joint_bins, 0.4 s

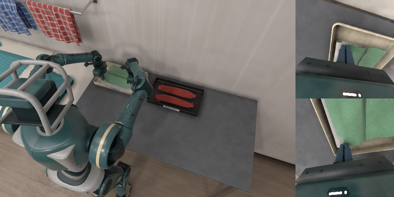R joints 92 5 -123 48 -63 70 -53, 579 -84 53, -7 0 -100, 100 -1 -7, 3. L joints 91 19 -119 59 107 -67 127, 578 160 44, -2 -1 -100, 100 1 -2, 2. Torso joints 447. Base. Camera -154 -472 1122, 52 21 -83, 33 -94 -3

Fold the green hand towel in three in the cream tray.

139 136 125 151 117 107 143 0 137 137 131 140 123 137 132 0 128 128 128 128
